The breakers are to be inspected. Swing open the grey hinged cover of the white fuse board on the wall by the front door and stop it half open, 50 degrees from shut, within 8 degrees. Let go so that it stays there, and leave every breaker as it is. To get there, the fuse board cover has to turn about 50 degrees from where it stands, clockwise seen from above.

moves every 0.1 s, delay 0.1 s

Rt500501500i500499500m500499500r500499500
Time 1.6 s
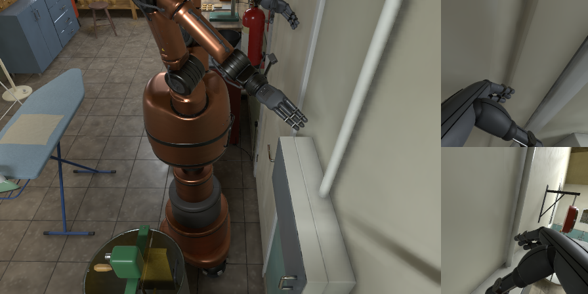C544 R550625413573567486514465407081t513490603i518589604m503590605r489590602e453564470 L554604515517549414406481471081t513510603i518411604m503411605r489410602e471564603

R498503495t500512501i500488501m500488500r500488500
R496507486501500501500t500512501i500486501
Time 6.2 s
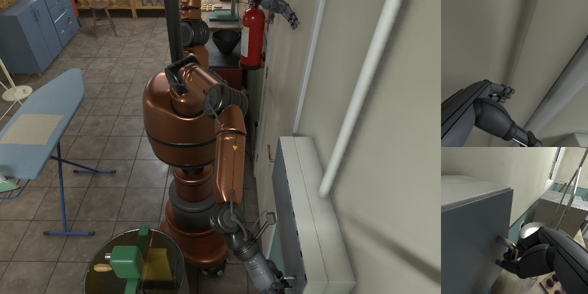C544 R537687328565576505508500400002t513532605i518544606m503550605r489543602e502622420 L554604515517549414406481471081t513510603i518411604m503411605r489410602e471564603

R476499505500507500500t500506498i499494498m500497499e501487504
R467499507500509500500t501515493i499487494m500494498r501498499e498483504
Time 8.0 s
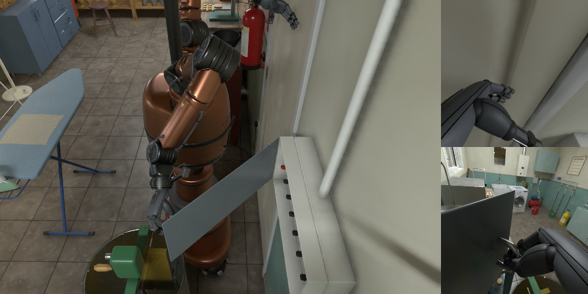C544 R465687367549576457434500425000t512535603i517541605m503547605r489544602e497594431 L554604514517549414406481471081t513510603i518411604m503411605r489410602e471564603

R492498515500505500500
R496498510
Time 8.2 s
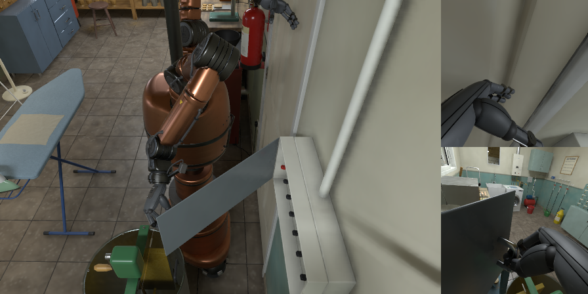C544 R462687370547576455431500428000t512535603i517541605m503547605r489544602e497594432 L554604515517549414406481471081t513510603i518411604m503411605r489410602e471564603

hold
R502498501500500499500t506523489r502492496
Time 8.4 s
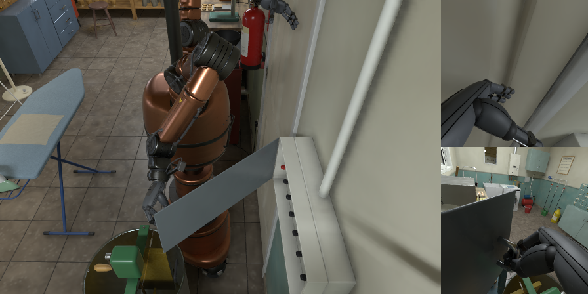C544 R462687371546576454430499428000t512535603i517541605m503547605r489544602e497593432 L554604515517549414406481471081t513510603i518411604m503411605r489410602e471564603

hold
hold
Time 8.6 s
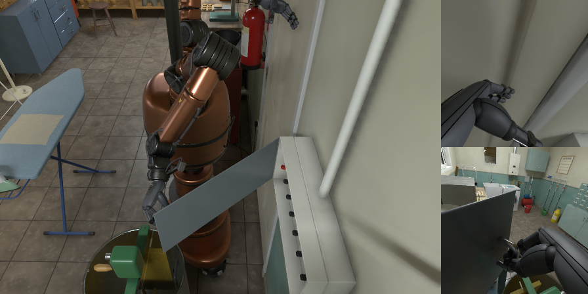C544 R461687371546576454430500429000t512535603i517541605m503547605r489544602e497593432 L554604515517549414406481471081t513510603i518411604m503411605r489410602e471564603

R503497501t504516493i499490496m500495498r501495498
Rt501504499i500498499m500499500r500499500
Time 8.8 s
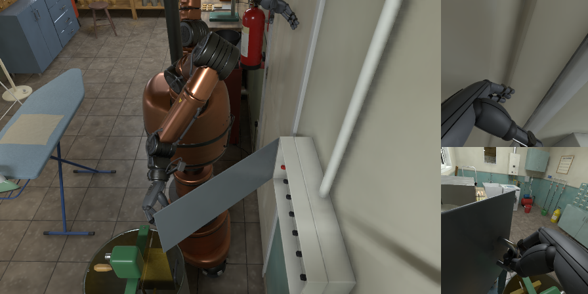C544 R461687371546576454430500429000t512535603i517541605m503547605r489544602e497593432 L554604515517549414406481471081t513510603i518411604m503411605r489410602e471564603

R502496501t500498500i500501500m500501500r500502500
Rt500496500i500502499m500504500r500504500
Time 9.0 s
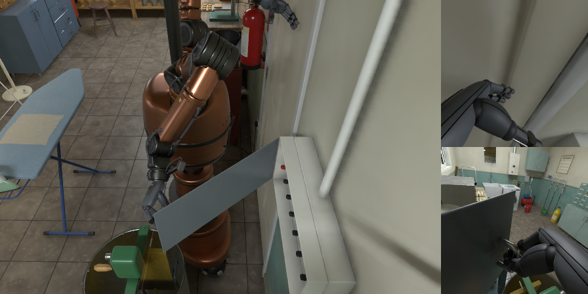C544 R461687371547576455430500428000t512534604i518543606m503548605r488544603e496593432 L554604514517549414406481471081t513510603i518411604m503411605r489410602e471564603

R502497502t500493500i500507500m500507500r499509500
R501496502t500482500i500522499m500515500r500521499
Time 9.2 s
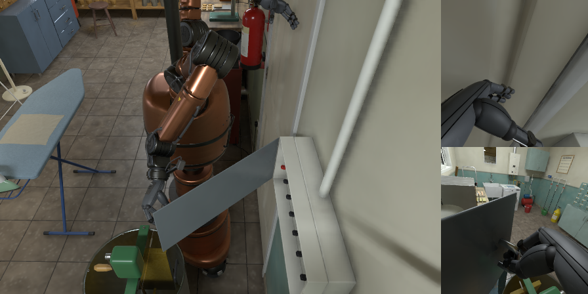C544 R462686371547576455430500428004t512531604i518544606m503551605r488549603e496592433 L554604515517549414406481471081t513510603i518411604m503411605r489410602e471564603

R497492504t500480500i500528497m500516500r501521499
R492488507t501484501i500520499m500513500r502512499
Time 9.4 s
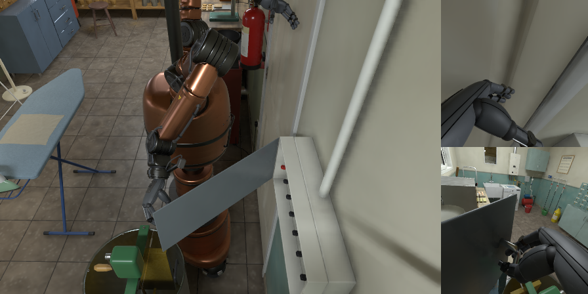C544 R461685372547576454430500428030t512519604i518561605m503562605r488563602e495591434 L554604515517549414406481471081t513510603i518411604m503411605r489410602e471564603

R486481514i500508500r501506500
R481475521e478472519
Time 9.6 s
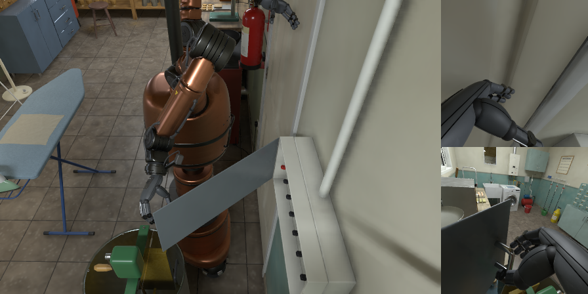C544 R458681375547576454430500428045t513511605i518569605m503568605r489568602e492586436 L554604515517549414406481471081t513510603i518411604m503411605r489410602e471564603

R480475524t500499500
R483479523
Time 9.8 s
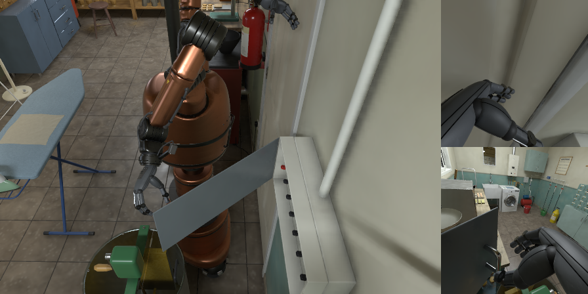C544 R455677379547576454430500428046t513510605i518569605m503568605r489569602e489583438 L554604515517549414406481471081t513510603i518411604m503411605r489410602e471564603

R487485518
R490490513
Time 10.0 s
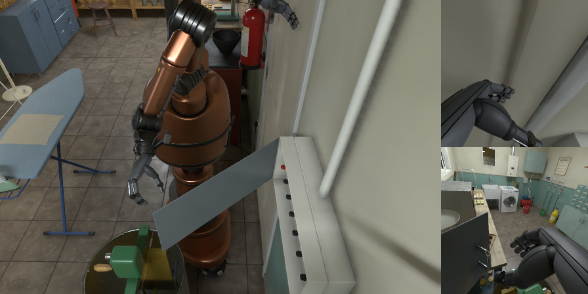C544 R451672385547576454430500428046t513510605i518569605m503568605r489569602e480575446 L554604515517548414406481471081t513510603i518411604m503411605r489410602e471564603

R495494506
hold
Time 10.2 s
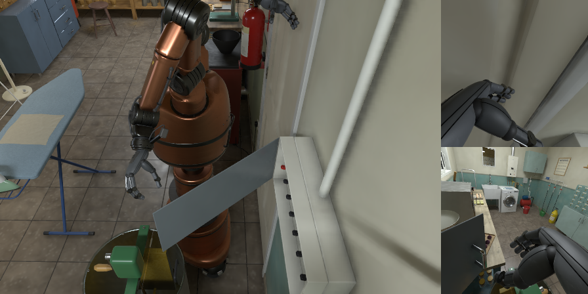C544 R449671386547576454430500428046t513510605i518569605m503568605r489569602e478574447 L554604515517549414406481471081t513510603i518411604m503411605r489410602e471564603

R500500500
hold
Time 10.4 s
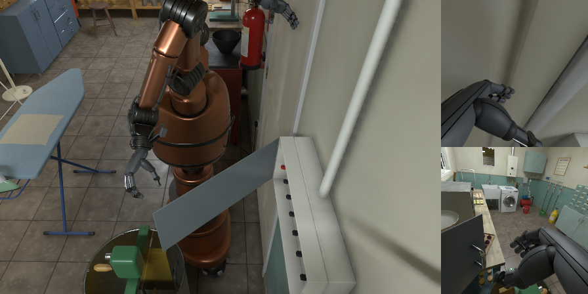C544 R449670386547576454430500428046t513510605i518569605m503568605r489569602e477573448 L554604515517549414406481471081t513510603i518411604m503411605r489410602e471564603

hold
hold
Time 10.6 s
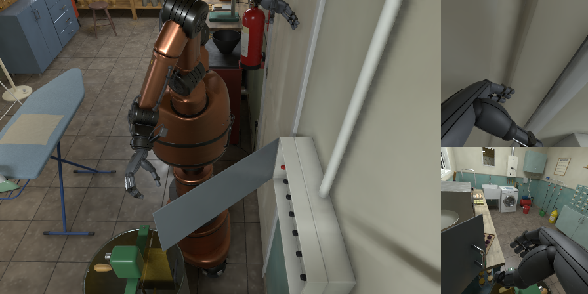C544 R450671386547576454430500428046t513510605i518569605m503568605r489569602e477573448 L554604515517549414406481471081t513510603i518411604m503411605r489410602e471564603

hold
hold
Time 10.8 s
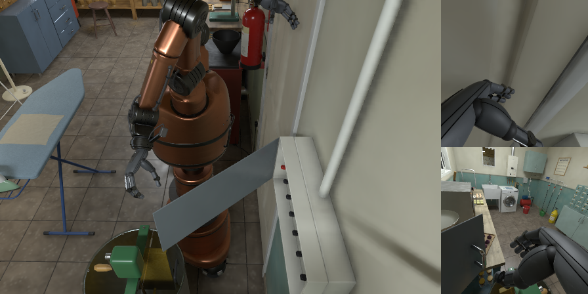C544 R450671386547576454430500428046t513510605i518569605m503568605r489569602e477573448 L554604515517549414406481471081t513510603i518411604m503411605r489410602e471564603

hold
hold
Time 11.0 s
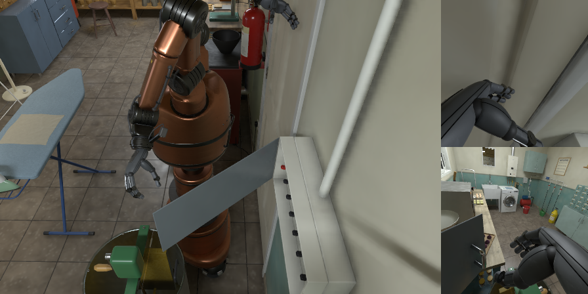C544 R450671386547576454430500428046t513510605i518569605m503568605r489569602e477573448 L554604515517549414406481471081t513510603i518411604m503411605r489410602e471564603

hold
hold
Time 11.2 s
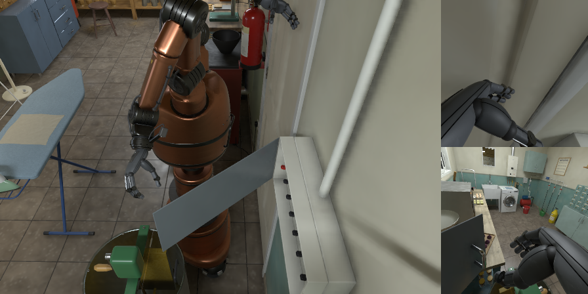C544 R450671386547576454430500428046t513510605i518569605m503568605r489569602e477573448 L554604515517549414406481471081t513510603i518411604m503411605r489410602e471564603

hold
hold
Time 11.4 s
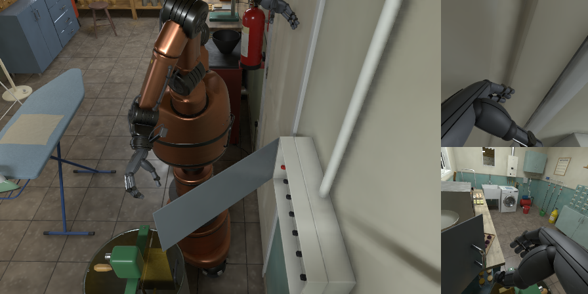C544 R450671386547576454430500428046t513510605i518569605m503568605r489569602e477573448 L554604515517549414406481471081t513510603i518411604m503411605r489410602e471564603

hold
hold
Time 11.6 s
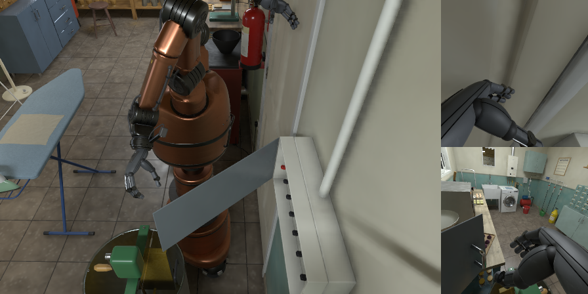C544 R450671386547576454430500428046t513510605i518569605m503568605r489569602e477573448 L554604515517549414406481471081t513510603i518411604m503411605r489410602e471564603

hold
hold
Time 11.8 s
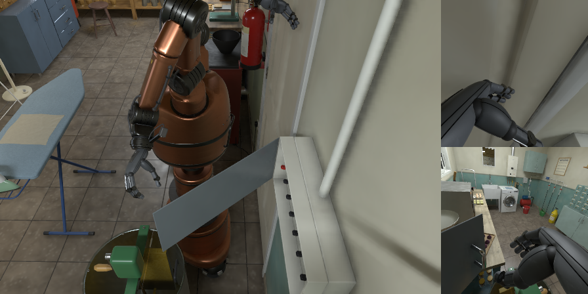C544 R450671386547576454430500428046t513510605i518569605m503568605r489569602e477573448 L554604515517549414406481471081t513510603i518411604m503411605r489410602e471564603

done
